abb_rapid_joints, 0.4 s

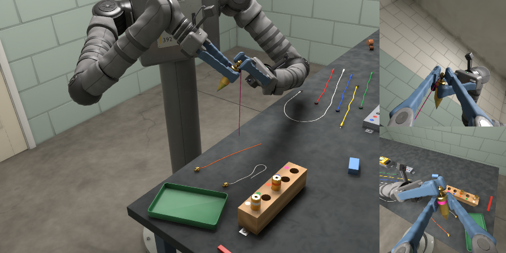R joints 68 24 -44 112 -144 101 -24, 557 27 1153, 40 63 -67, 88 -47 9, 17. L joints 27 35 -39 114 -139 -20 50, 561 55 1185, 50 -63 59, -86 -27 44, 12. Camera 1484 -338 1594, -83 21 -52, 28 96 -8
T_ROB_R: MoveAbsJ [67.7,24.0,-43.8,111.8,-144.0,101.3,-24.0], vmax, fine, tool0;
T_ROB_R: g_MoveTo 17.2;
T_ROB_L: MoveAbsJ [27.1,35.1,-38.8,113.9,-138.7,-20.0,49.8], vmax, fine, tool0;
T_ROB_L: g_MoveTo 11.8;

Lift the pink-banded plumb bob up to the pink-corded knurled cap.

T_ROB_R: MoveAbsJ [67.8,24.0,-43.8,111.8,-143.9,101.4,-24.0], vmax, fine, tool0;
T_ROB_R: g_MoveTo 0.0;
T_ROB_L: MoveAbsJ [26.8,34.7,-39.1,113.7,-138.8,-20.4,49.5], vmax, fine, tool0;
T_ROB_L: g_MoveTo 0.0;
